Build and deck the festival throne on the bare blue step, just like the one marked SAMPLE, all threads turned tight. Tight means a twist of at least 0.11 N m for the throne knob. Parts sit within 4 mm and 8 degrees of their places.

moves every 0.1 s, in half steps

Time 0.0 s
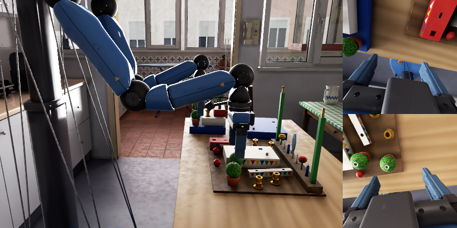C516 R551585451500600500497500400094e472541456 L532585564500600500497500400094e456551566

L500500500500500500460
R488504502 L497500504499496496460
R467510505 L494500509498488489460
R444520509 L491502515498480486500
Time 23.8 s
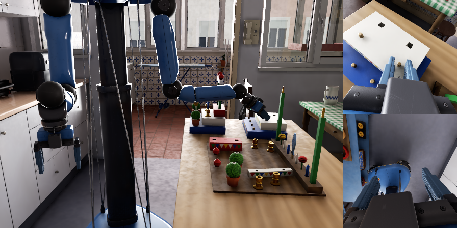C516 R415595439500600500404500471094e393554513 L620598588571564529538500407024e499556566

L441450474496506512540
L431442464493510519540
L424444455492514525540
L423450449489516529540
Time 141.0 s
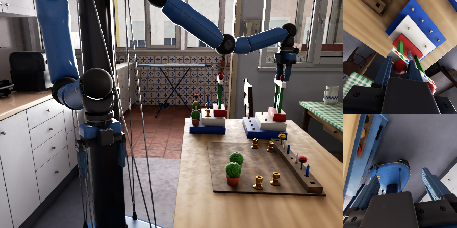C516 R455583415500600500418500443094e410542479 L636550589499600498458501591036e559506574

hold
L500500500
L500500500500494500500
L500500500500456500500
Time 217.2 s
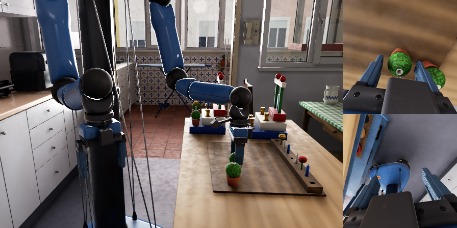C516 R455584415500600500418500443094e410542479 L559608482500600500496500400070e504541539

L500520500
hold
hold
L500500500500500500478
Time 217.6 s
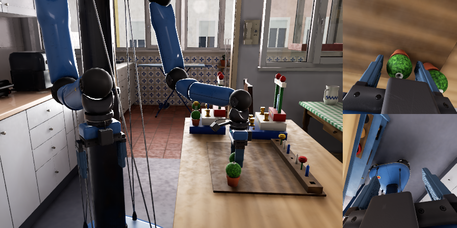C516 R455583415500600500418500443094e410542479 L559609481500600500496500400070e504541539

hold
hold
hold
hold
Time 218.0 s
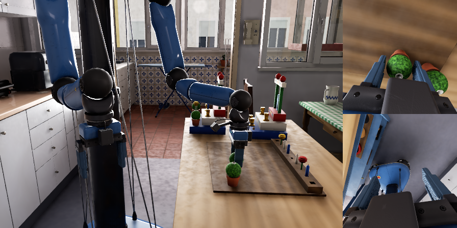C516 R455584415500600500418500443094e410542479 L559610481500600500496500400059e505541539

hold
hold
hold
L501478506500498500500
L503456517
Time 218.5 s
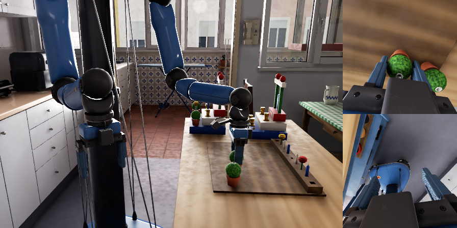C516 R455584415500600500418500443094e410542479 L559606482500600500497500400052e504541540

L513452543
L525456571500498500500
L530462590
L533468597502496500500
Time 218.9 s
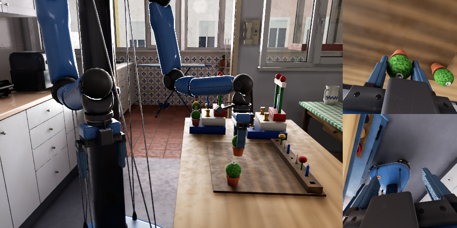C516 R455584415500600500418500443094e410542479 L564598496500600499498499400052e501543546

L534476601502496500500
L536480601
L536482601502498500500
L534484601502496500500
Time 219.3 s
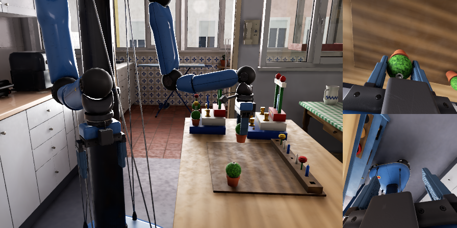C516 R455584415500600500418500443094e410542479 L573593521500600500501500400052e500543552

L536484601
L536486603500498498500
L538488603500496498500
L536488603502496500500
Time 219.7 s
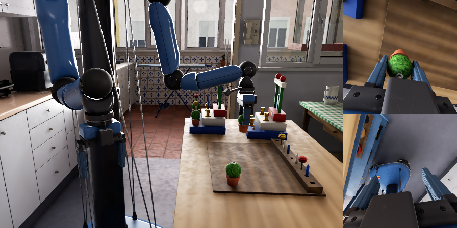C516 R455583415500600500418500443094e410542479 L579590541500600499503499400052e501543556

L536490603
L538490603502498500500
L538492603502496500500
L538492603
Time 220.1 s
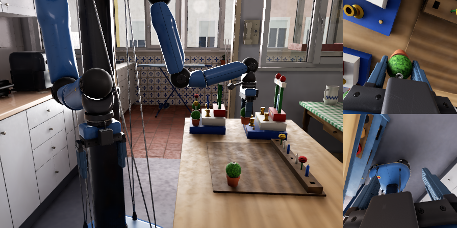C516 R455584415500600500418500443094e410542479 L587588564499600499506500400052e509542560

L538492603500498498500
L538494603500496498500
L536496603
L536496601502498500500
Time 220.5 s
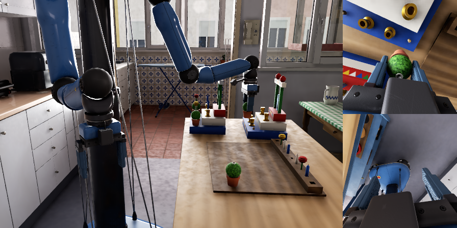C516 R455583415500600500418500443094e410542479 L596587590500600499508499400052e518538567

L536498601502496500500
L536500603
L536504603500498498500
L536508601500496498500
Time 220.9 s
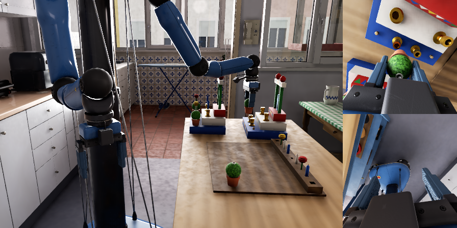C516 R455584415500600500418500443094e410542479 L603588610500600499510499400052e530531578

L535516597
L532522588502498500500
L521530558502498500500
L512534528
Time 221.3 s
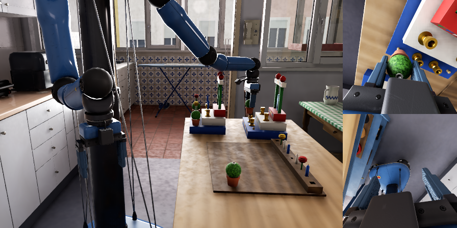C516 R455583415500600500418500443094e410542479 L609593629499600499512499401052e541519590

L505522509
hold
hold
hold
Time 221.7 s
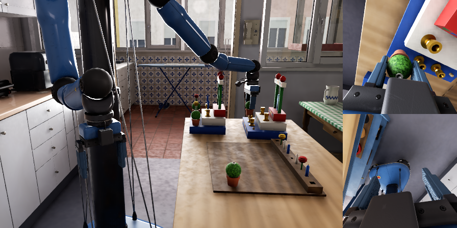C516 R455584415500600500418500443094e410542479 L610596630500600500512500401052e543517591

L498508498
L500514498
L500514498
L500514498
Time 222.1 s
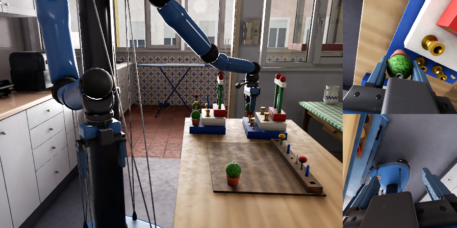C516 R455583415500600500418500443094e410542479 L610599630500600500512500401052e544516591

L500518500
L500520500498500500500
L500512500
hold
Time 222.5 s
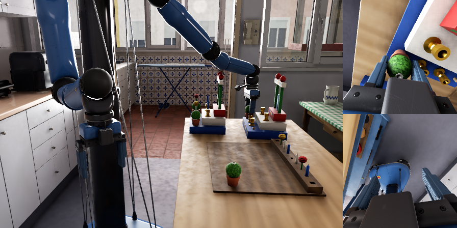C516 R455583415500600500418500443094e410542479 L610602630500600499512499401052e546514593

hold
L500502498500500500515
hold
hold
hold
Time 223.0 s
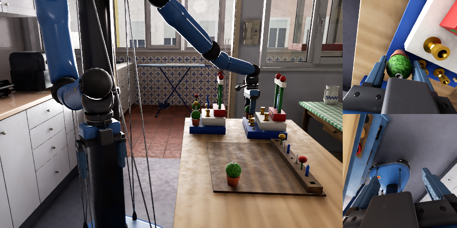C516 R455583415500600500418500443094e410542479 L610602630500600500512500401064e546513593

hold
hold
hold
hold
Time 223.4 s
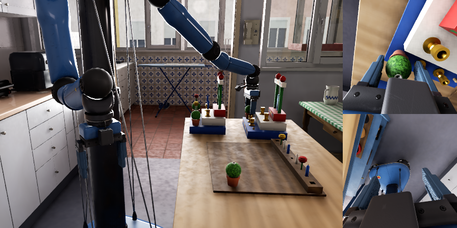C516 R455583415500600500418500443094e410542479 L610602629500600499512499401067e546513593

hold
L500472500
L500444500
L498434498
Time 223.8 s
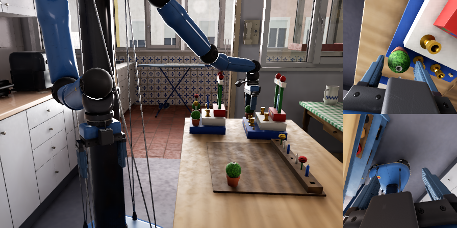C516 R455583415500600500418500443094e410542479 L610596630500600499512499401067e543517591

L495434491500498500504
L487446467500498498500
L477462442
L471476420500498498500
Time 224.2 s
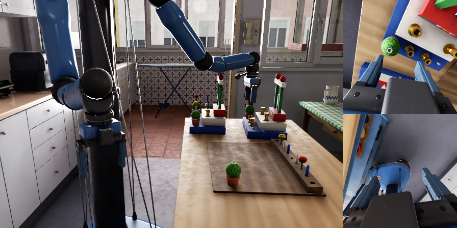C516 R455583415500600500418500443094e410542479 L607583621502600500513500401071e536525585

L467484407
L463490403500498498500
L462494400499498496500
L462498400
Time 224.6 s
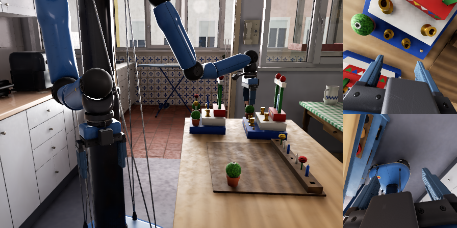C516 R455584415500600500418500443094e410542479 L599581599504600500514500401071e524535573

L464500401500498498500
L465500403501498496500
L463502403
L464502401498498498500
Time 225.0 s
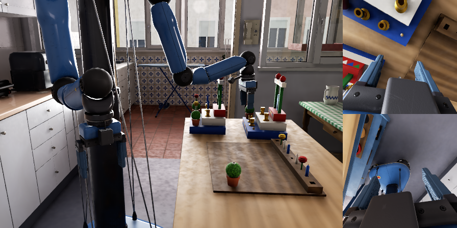C516 R455583415500600500418500443094e410542479 L592581580506600501515500401071e512541564

L466502401501498496500
L465504403
L463504403498498498500
L463506403499498496500
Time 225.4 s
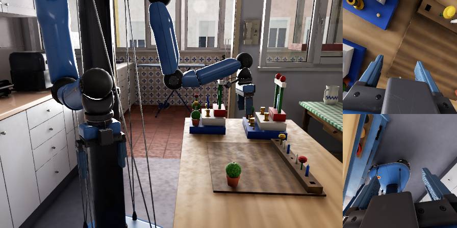C516 R455583415500600500418500443094e410542479 L583582555509600502517500401071e501543558

L465506403
L465506403498498498500
L465506403498498498500
L465506403501498496500
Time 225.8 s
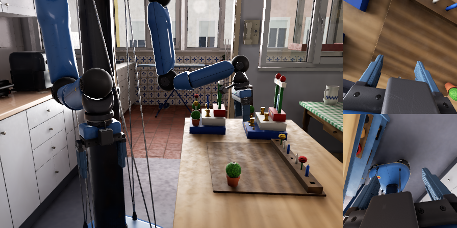C516 R455583415500600500418500443094e410542479 L575584533512599502518500402071e495544556

L465508403
L467508403498500498500
L468508401498498498500
L466508401499498496500
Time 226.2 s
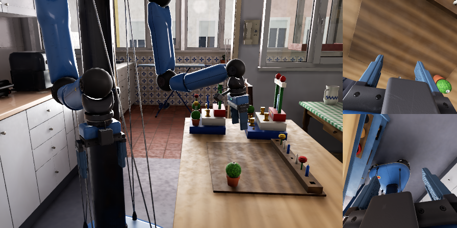C516 R455583415500600500418500443094e410542479 L568585514514599503520500402071e494544554

L466510401
L467510403500498498500
L468510401500498498500
L466510401501498496500
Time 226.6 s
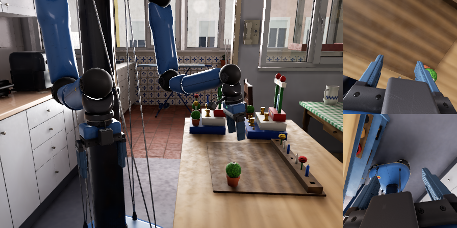C516 R455583415500600500418500443094e410542479 L559588489517598504521501402071e497543547

L466512401
L467514403498500498500
L469514406498500498500
L472516414498498498500
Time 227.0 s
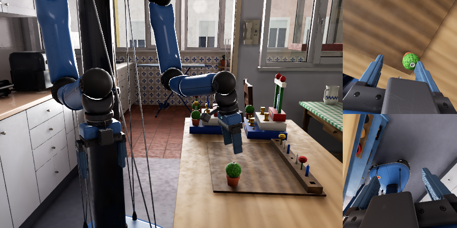C516 R455583415500600500418500443094e410542479 L552591468519598505522500402071e500541536

L477520427498498498500
L487524455
L499526484500500500500
L503516496
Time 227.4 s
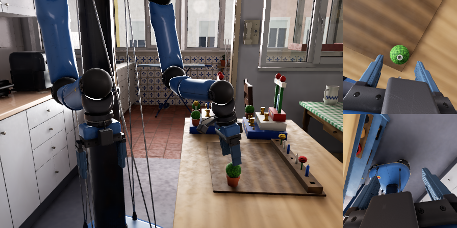C516 R455584415500600500418500443094e410542479 L550597460520598505523501403071e502538528

L502504500
hold
hold
L504520503
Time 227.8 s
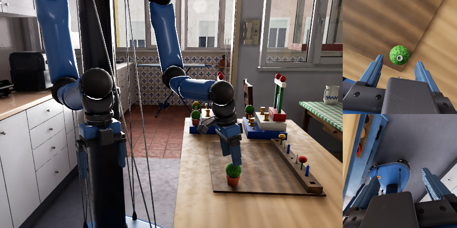C516 R455583415500600500418500443094e410542479 L550597460520598505523500403071e502538528

L510542504
L512550504
L512546504
L508532503
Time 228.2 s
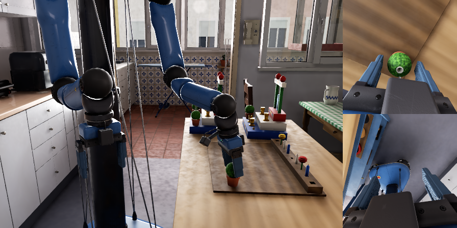C516 R455584415500600500418500443094e410542479 L552608461520598505523501403071e503538527

L504518501
L500508500
hold
hold
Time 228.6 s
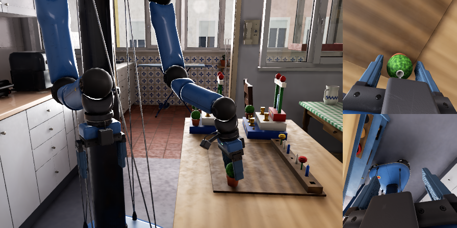C516 R455583415500600500418500443094e410542479 L553610461520598505523500403071e503537527

L500498500500500500478
hold
hold
hold
hold
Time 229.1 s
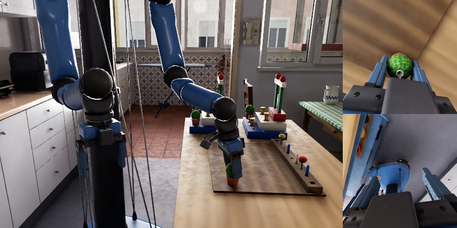C516 R455584415500600500418500443094e410542479 L553609461520598505523500403051e503537527

hold
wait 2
L503484505
L506470513
L516468541500496500500
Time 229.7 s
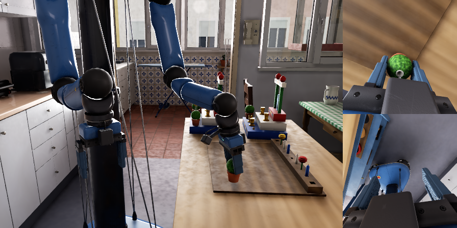C516 R455584415500600500418500443094e410542479 L553606462520598505523500403051e503538528

L527472569500492500500
L536476587500490500500
L539478596500490500500
L541482598500490498500
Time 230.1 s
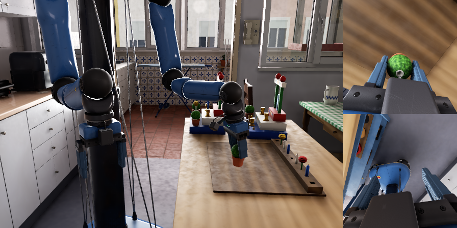C516 R455583415500600500418500443094e410542479 L562600483519598506530500405051e501542540

L541484596502490498500
L541486596502490500500
L541486598500492500500
L541488598500492500500
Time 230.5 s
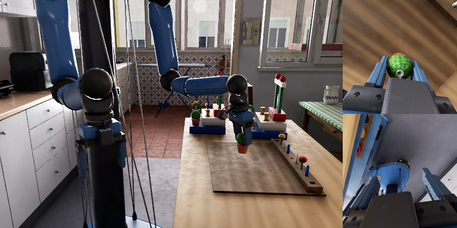C516 R455584415500600500418500443094e410542479 L571597504519598507537499407051e498544549

L541488598502490500500
L543488598502490498500
L543490598502490498500
L543490598500490500500
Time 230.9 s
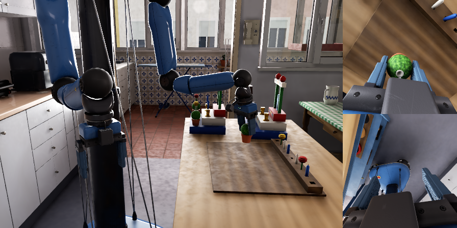C516 R455583415500600500418500443094e410542479 L580595526518598509544500410051e497544553

L543490598500490500500
L543490598502490500500
L543490598502490500500
L541492598502490498500
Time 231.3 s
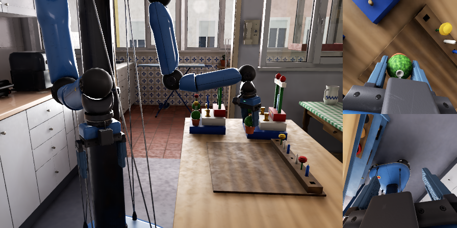C516 R455583415500600500418500443094e410542479 L589593548517598510551500414051e500544556

L543494598502490498500
L543494598500490500500
L543496596500490500500
L540502592502492500500
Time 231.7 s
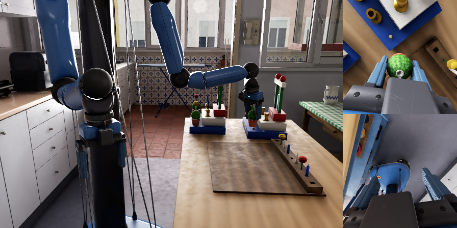C516 R455583415500600500418500443094e410542479 L597592568517598511556500417051e508542559

L537506585502492500500
L525512559500494498500
L513518531500496498500
L506512511
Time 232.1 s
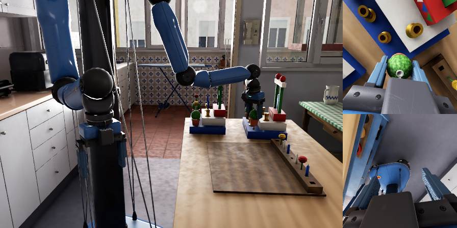C516 R455583415500600500418500443094e410542479 L603595582516598512560500420051e514540563

L502502502
hold
hold
L500506500502500500500
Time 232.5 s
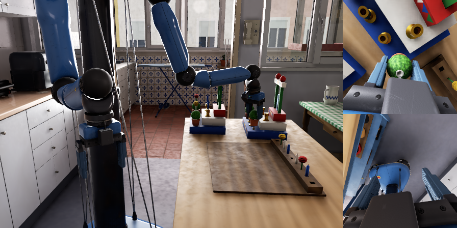C516 R455584415500600500418500443094e410542479 L603596582517598512560500420051e515540563

L500514502
L500516502
L500514502
L500516500
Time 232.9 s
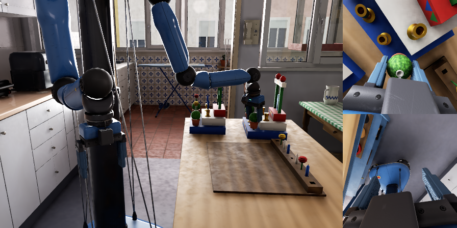C516 R455583415500600500418500443094e410542479 L603599582516598513560501420051e515540563

L500518500
L500512500
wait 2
L498502500500500500515
hold
